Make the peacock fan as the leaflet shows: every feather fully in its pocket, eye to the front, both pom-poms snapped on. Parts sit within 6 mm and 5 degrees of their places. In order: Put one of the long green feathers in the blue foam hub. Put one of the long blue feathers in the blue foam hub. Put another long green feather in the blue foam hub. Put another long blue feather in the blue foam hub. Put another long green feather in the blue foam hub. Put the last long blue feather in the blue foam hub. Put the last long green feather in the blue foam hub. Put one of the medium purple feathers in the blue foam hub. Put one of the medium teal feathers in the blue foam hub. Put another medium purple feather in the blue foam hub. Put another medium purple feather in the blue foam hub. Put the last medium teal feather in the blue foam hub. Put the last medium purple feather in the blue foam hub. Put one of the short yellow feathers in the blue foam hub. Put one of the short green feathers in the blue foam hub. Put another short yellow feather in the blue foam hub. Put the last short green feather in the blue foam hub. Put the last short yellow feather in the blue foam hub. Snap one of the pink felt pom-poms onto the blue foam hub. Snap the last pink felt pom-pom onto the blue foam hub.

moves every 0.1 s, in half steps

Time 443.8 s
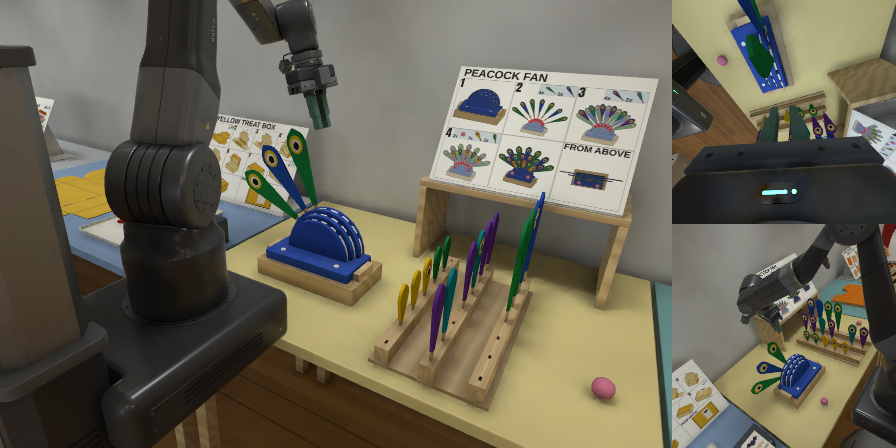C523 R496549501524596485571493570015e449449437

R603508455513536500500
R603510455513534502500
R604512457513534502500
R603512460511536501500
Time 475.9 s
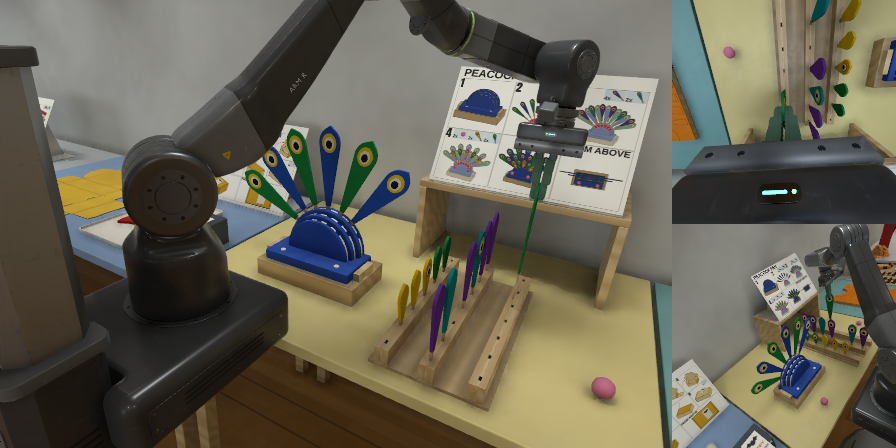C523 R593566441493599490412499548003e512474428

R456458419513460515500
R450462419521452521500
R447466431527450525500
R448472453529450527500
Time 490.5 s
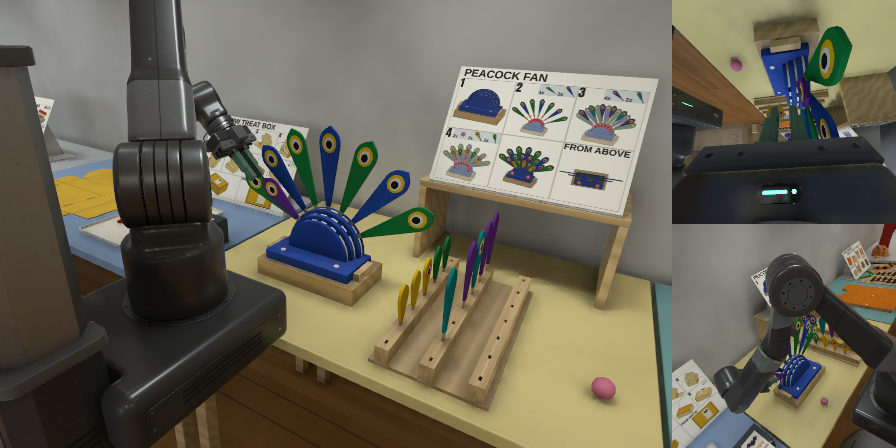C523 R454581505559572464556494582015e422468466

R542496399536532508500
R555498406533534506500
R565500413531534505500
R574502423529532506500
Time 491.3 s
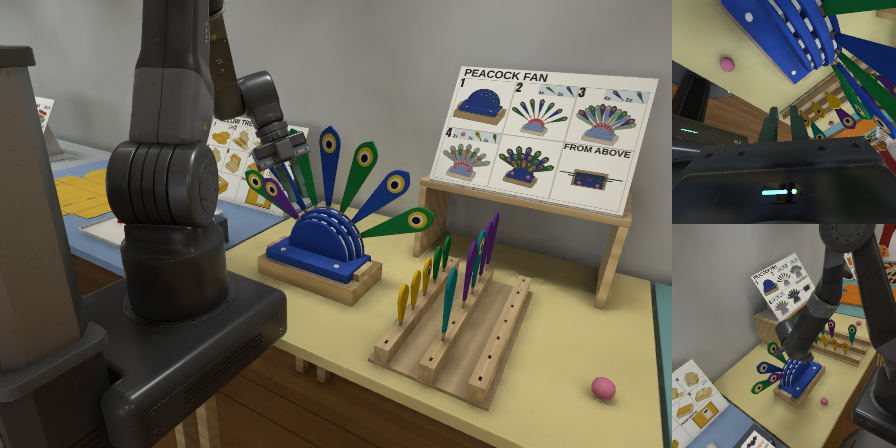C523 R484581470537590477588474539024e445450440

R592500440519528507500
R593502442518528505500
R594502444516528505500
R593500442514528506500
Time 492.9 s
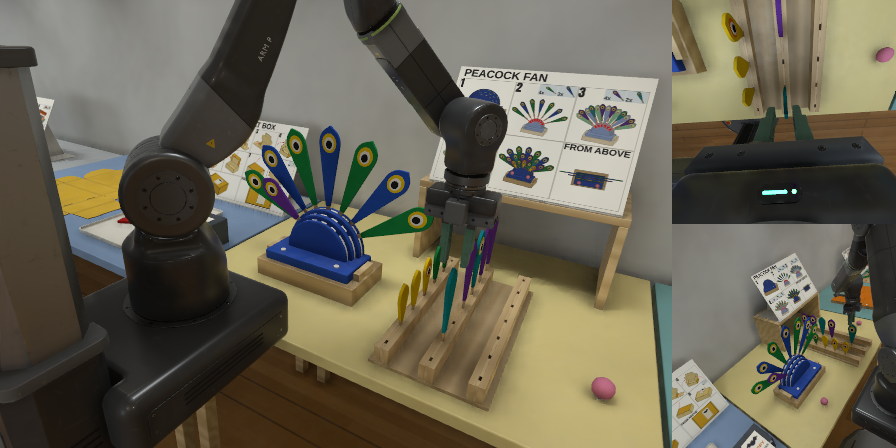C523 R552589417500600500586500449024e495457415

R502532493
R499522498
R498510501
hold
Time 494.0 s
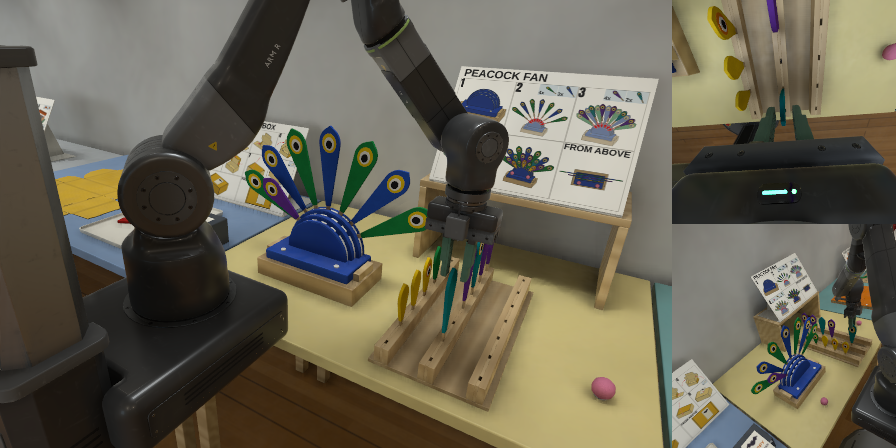C523 R552594417500600500585500448024e499460416

hold
R494498502
R494498502500500500476
hold
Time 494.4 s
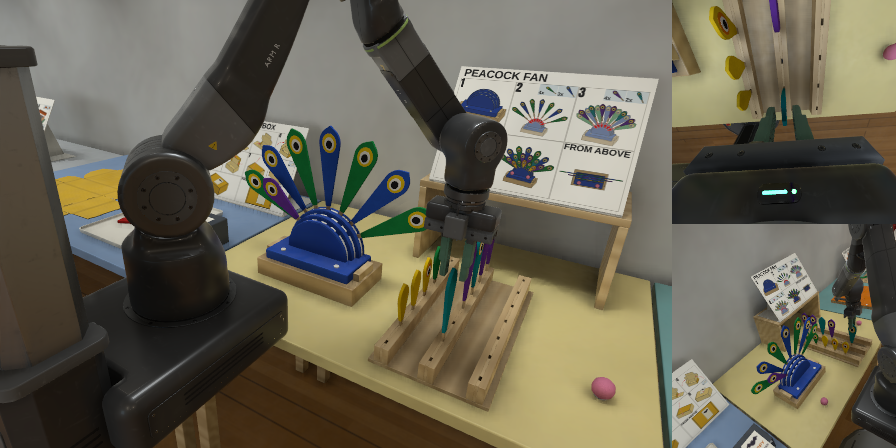C523 R552594417500600500585500448024e499460417

hold
R496500501
hold
hold
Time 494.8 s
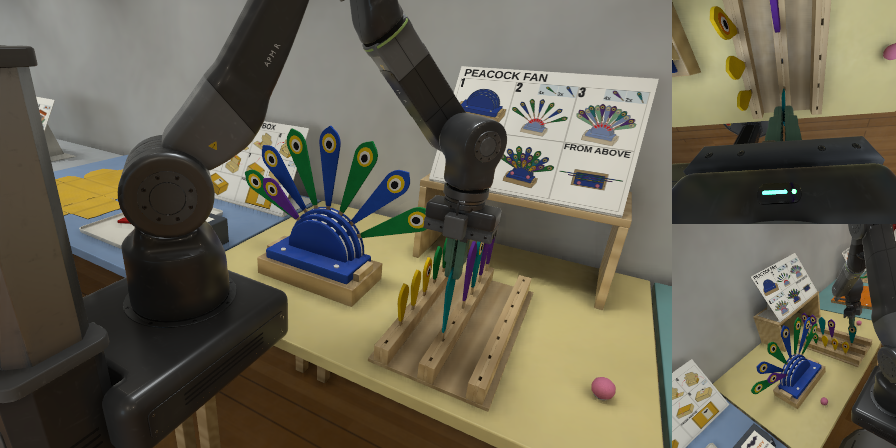C523 R552594417500600500585500448003e499460417

R497496499
R497476499
R498454501
R496436501
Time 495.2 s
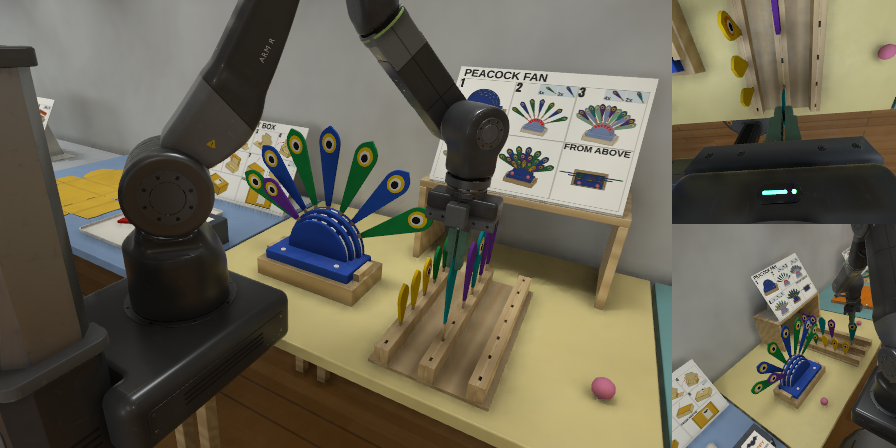C523 R552588417500600500585500448003e496457415

R493426504499498498500
R482420522499490496500
R469418543496480493500
R454426560491470490500
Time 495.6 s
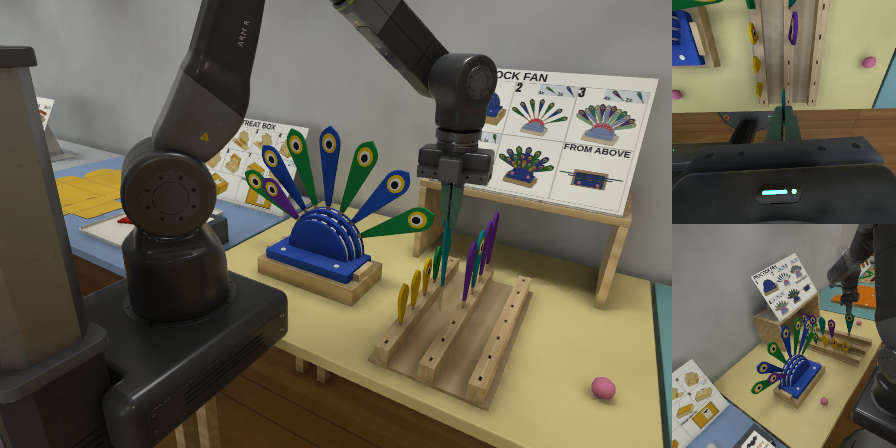C523 R547571424504600498590495457003e481450413

R442436568490464488500
R434448571491462490500
R428456571489462491500
R423464570487462491500
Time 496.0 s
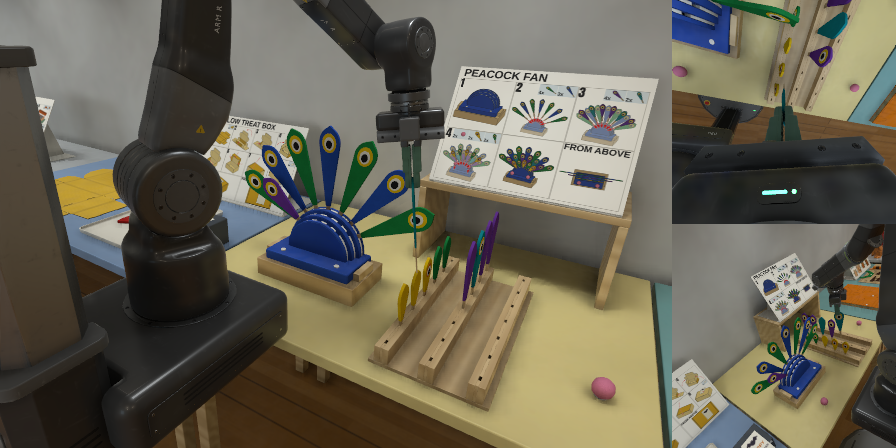C523 R532560439514599491598485485003e462444413

R419472569487464491500
R416478566487466493500
R414484566488466495500
R414488566486466496500
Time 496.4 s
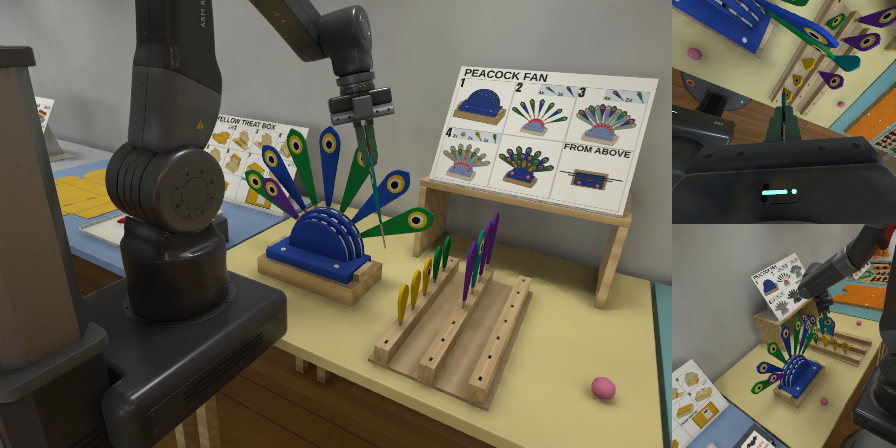C523 R514555453523596486597479513003e451442411

R414492566486466494500
R414496568486466496500
R414500568484466496500
R416504572482468497500
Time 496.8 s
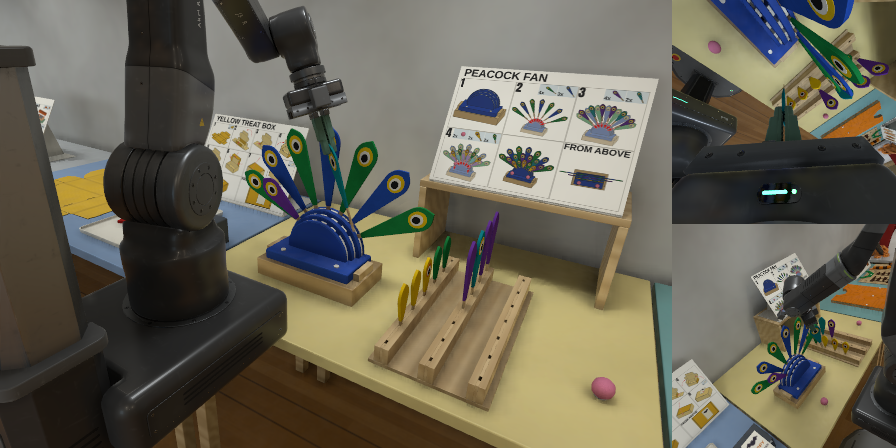C523 R495554468532593481589478540003e446442414

R419506575482468497500
R422506579480468498500
R427508581480468498500
R432510586479468500500
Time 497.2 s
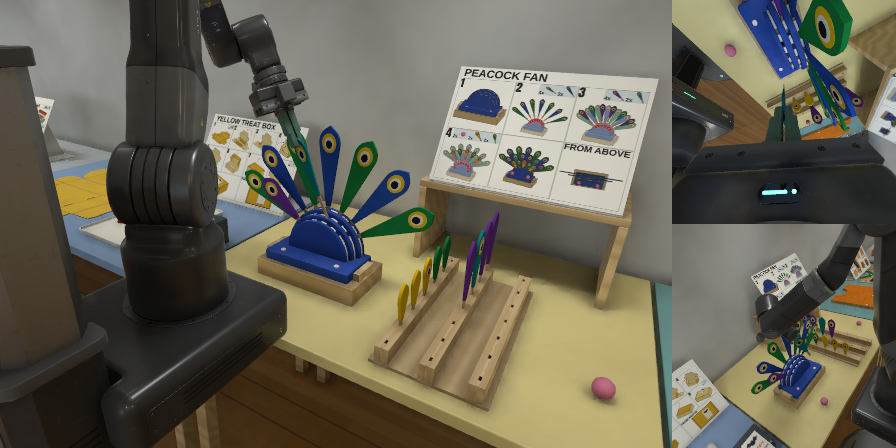C523 R478556485540589476576483563003e442445427

R435510589480466502500
R444512591480466504500
R451514586481468506500
R464518574485474507500
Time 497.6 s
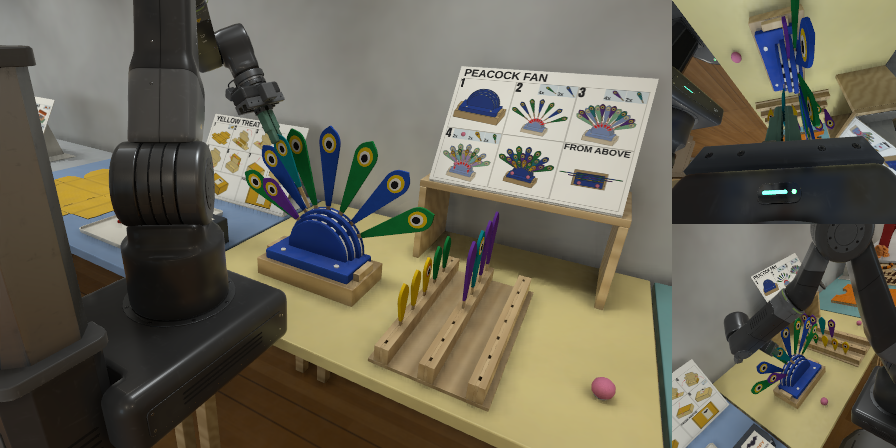C523 R466558504543586473558496581003e436452445

R478520557492482507500
R494522533497490505500
R504520511
R506512500
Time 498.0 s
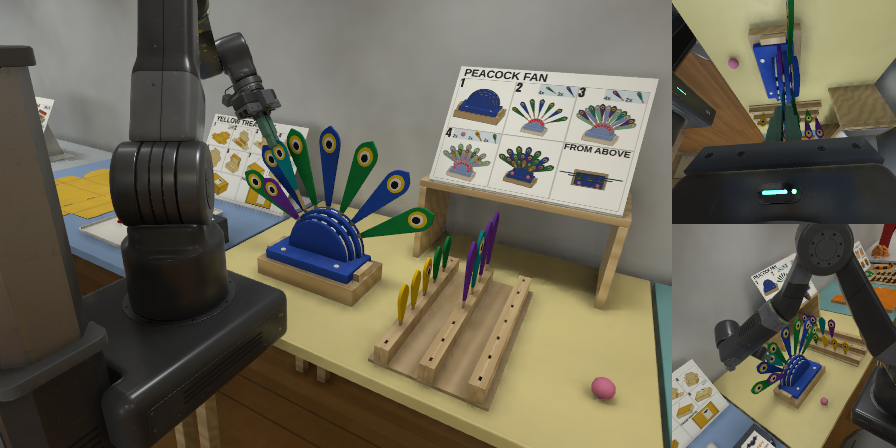C523 R465563511543587474553500585003e434457453

hold
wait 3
R501498496
R503498495
R505498494
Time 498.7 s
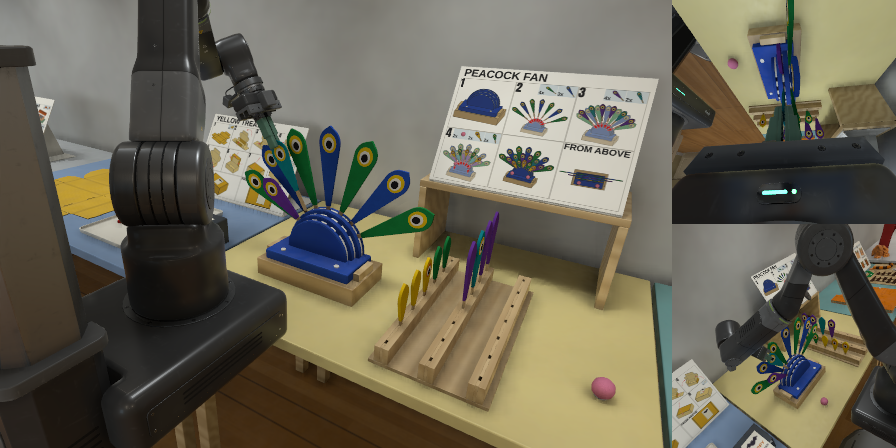C523 R465563511543587474553500585003e434457453

hold
hold
hold
R503506495500498500500
R506514492
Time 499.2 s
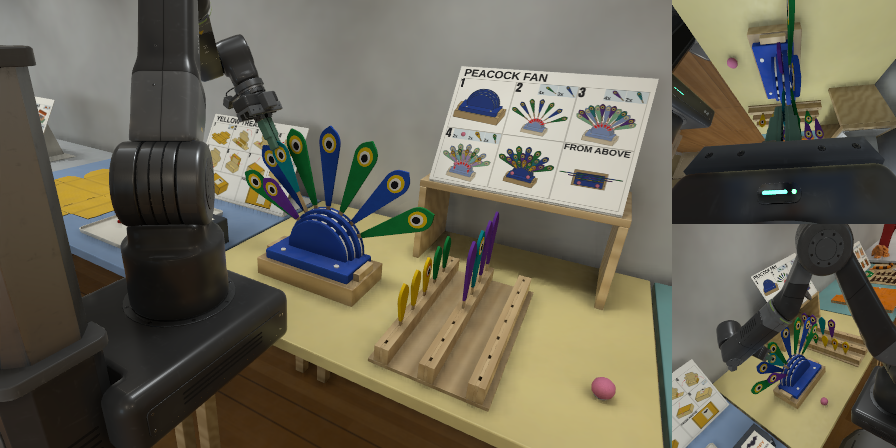C523 R466564510543587474552500585003e434457453

R510520491500498500500
R514522490
R517530488
R519536486
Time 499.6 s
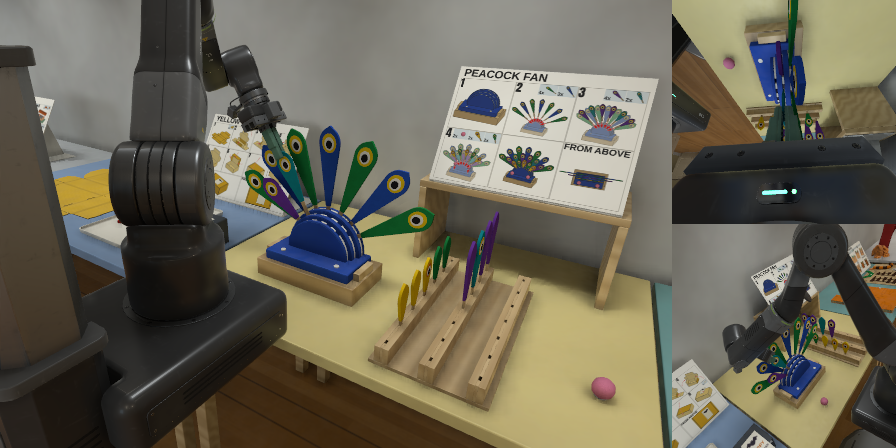C523 R469570509543587474552500586003e435458455

R517534486
R515526489
R510516491
hold
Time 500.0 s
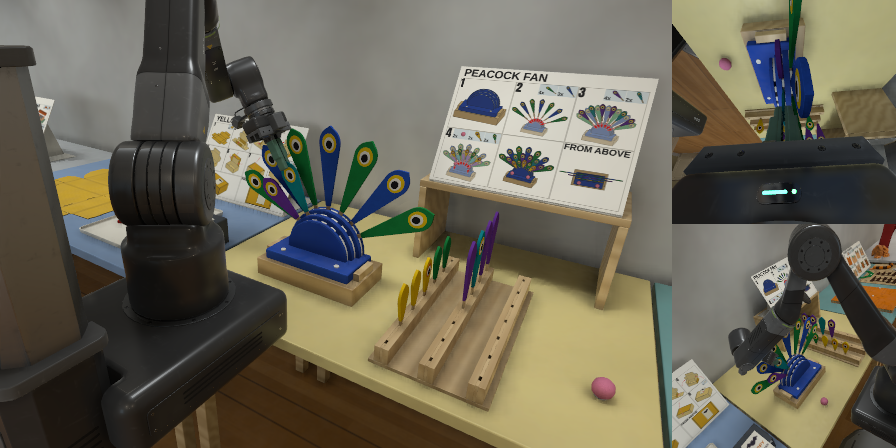C523 R471575507543587474552500586003e436459458

hold
hold
R501500497500500500512
hold
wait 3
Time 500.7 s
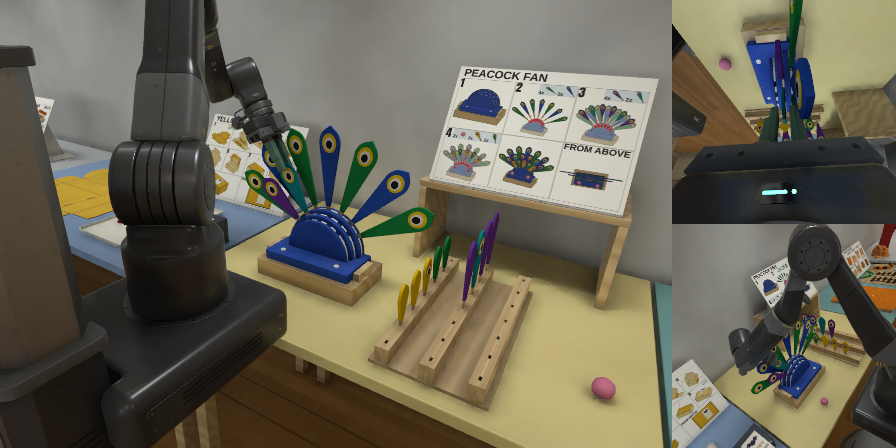C523 R471575507543586474552500586015e436460458

R501498497
R499494498
R492480500
R482466502501500502500
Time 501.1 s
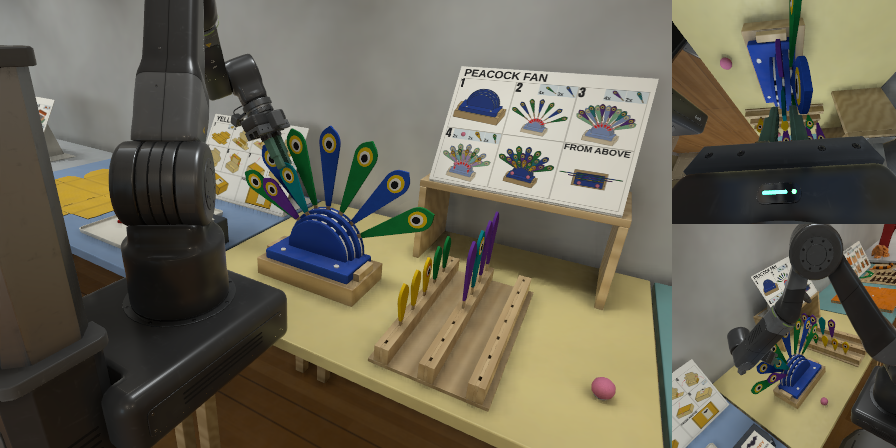C523 R470573507543587474552500586015e436459457

R477464480504504505500
R482470449510510505500
R503480422520526504500
R528490408526544504500
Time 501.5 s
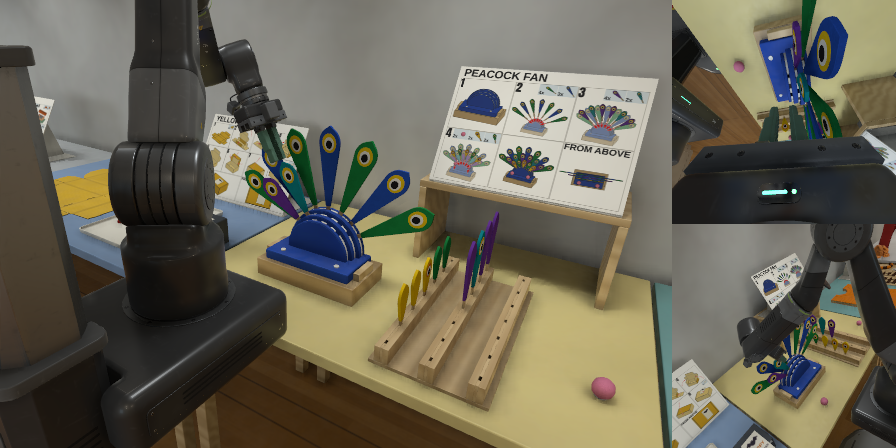C523 R469567496536591478563493577015e437452445

R556498409526550504500
R573502419525548505500
R584504428522544504500
R593504434520542502509
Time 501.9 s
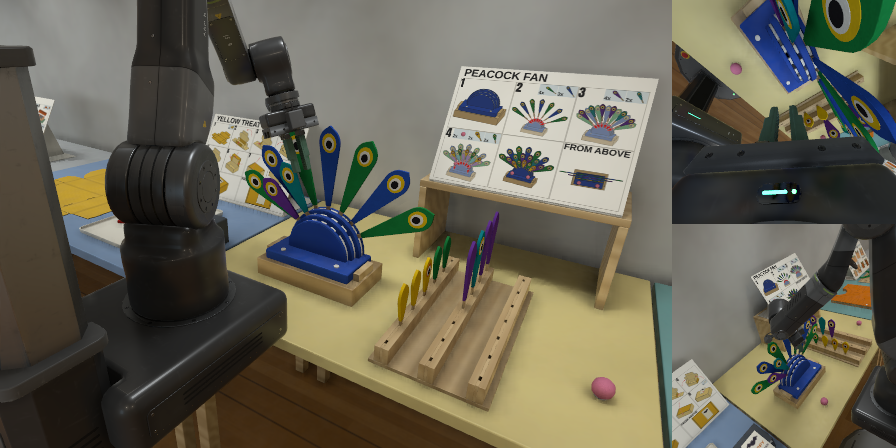C523 R485568479526595484586484548015e445446431

R597506443516538504500
R601506448513536502500
R604508451511534503500
R605508455511532503500
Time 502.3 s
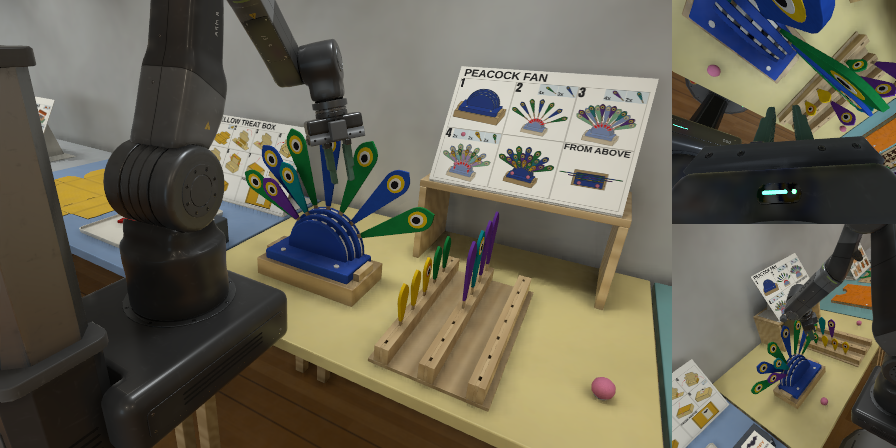C523 R507570468519597488596484521024e454446427

R607510459511532503500
R605512459509532503500
R605516459509532503500
R607518461509534503500
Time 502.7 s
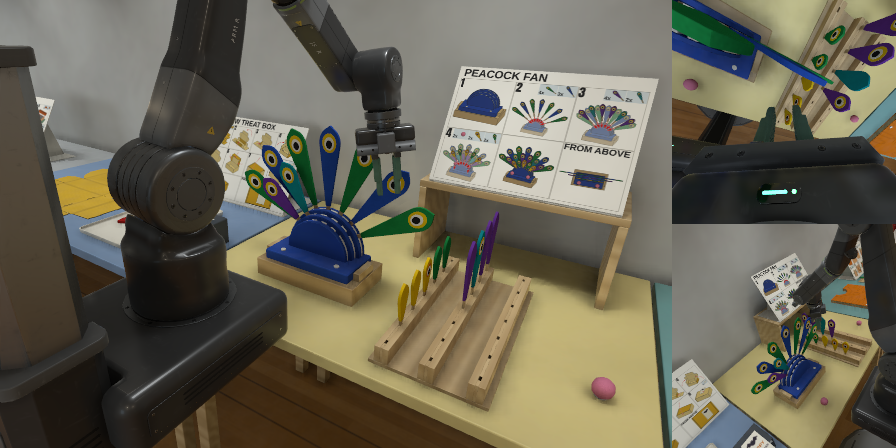C523 R530573459513599492599486495024e467448428

R607520461510534505500
R605524459508534506500
R600528459508538506500
R596532460509540508500
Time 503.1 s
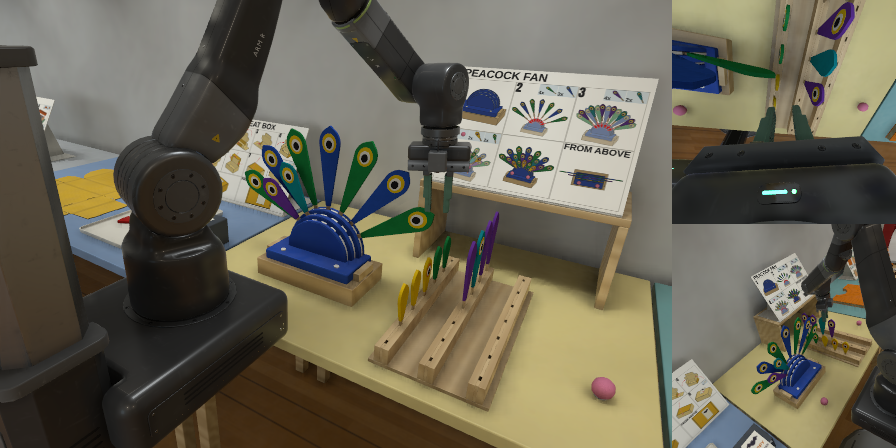C523 R553579451506600496594493467024e485455429

R590538460509538508500
R579542463506534506500
R552546471504522505500
R528546481503510501500
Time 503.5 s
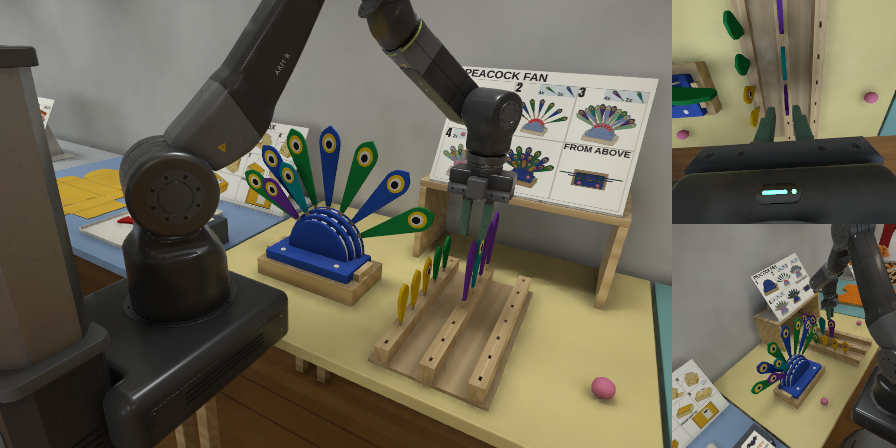C523 R568589444500600500585500448024e502465429

R510540491
R502530499500500500500
R498518501
hold
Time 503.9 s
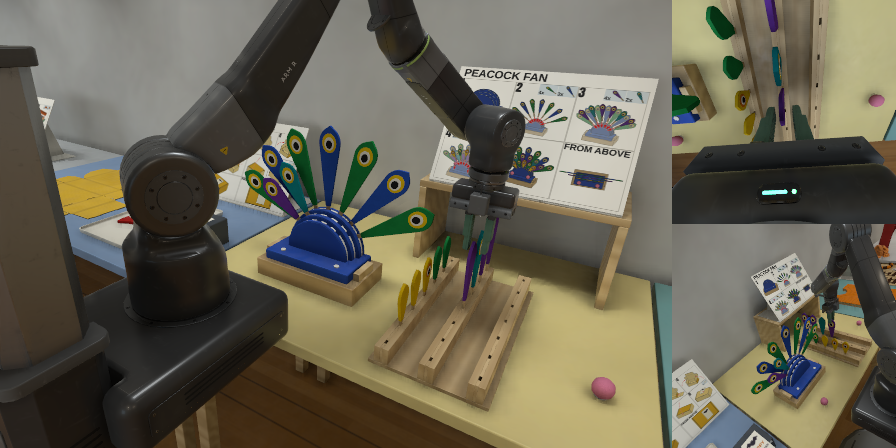C523 R569595443500600500585500447024e506469430

hold
hold
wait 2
R496498501
R494498502
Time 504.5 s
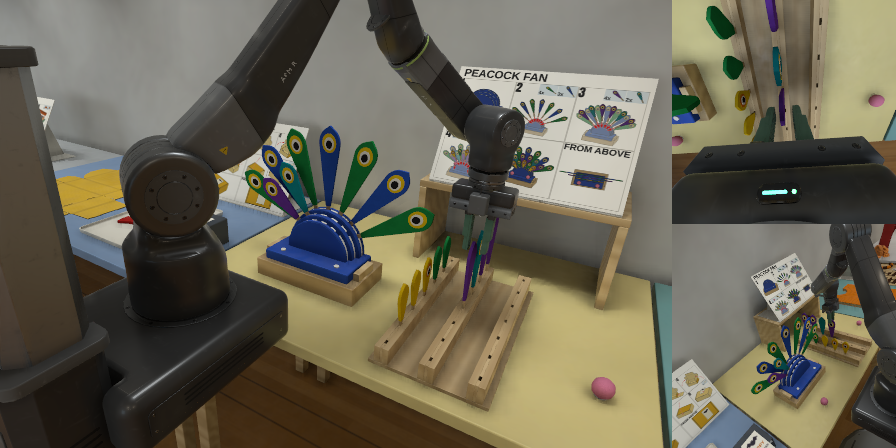C523 R569594443500600500585500448024e506469430

hold
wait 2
R496498499500500500476
hold
hold
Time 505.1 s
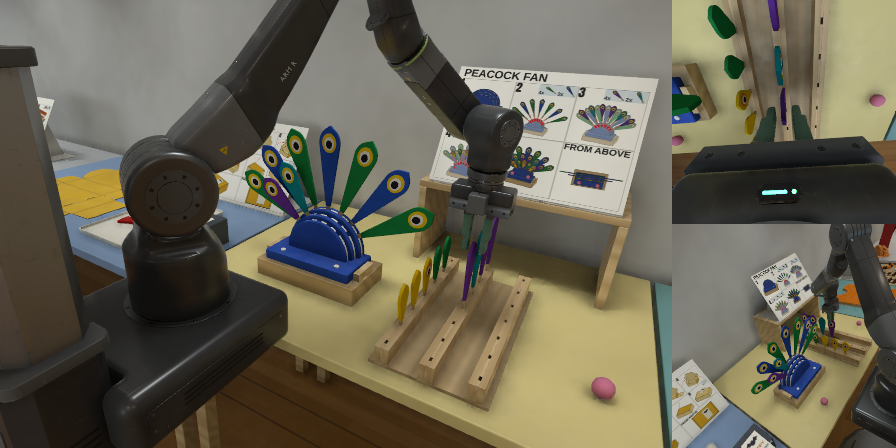C523 R569594444500600500585500448011e506469430

hold
hold
hold
R497488499
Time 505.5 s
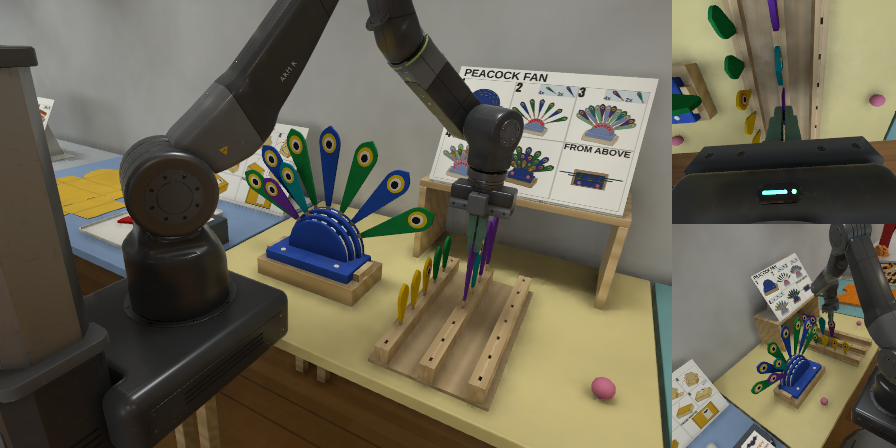C523 R569594444500600500585500448003e506469430

R497466499
R497444499
R496430501
R489420505499496498500
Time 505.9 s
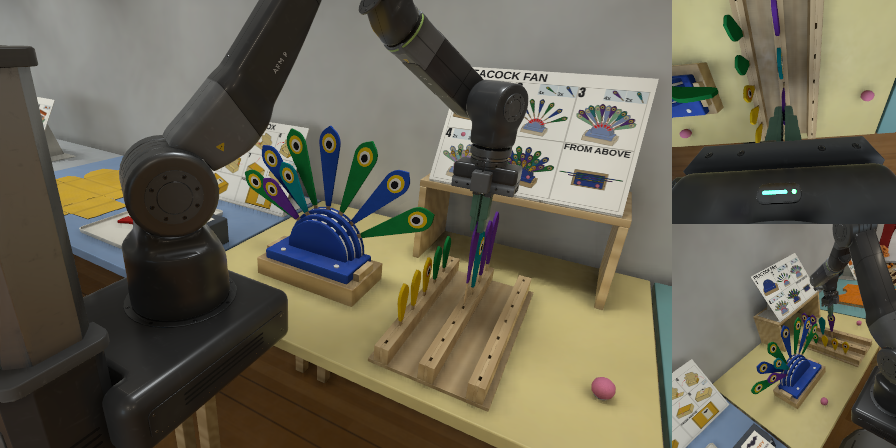C523 R568582444500600500585500448003e501464427

R476412516499486498500
R456410526497474499500
R440416535497464497500
R426426538497458497500
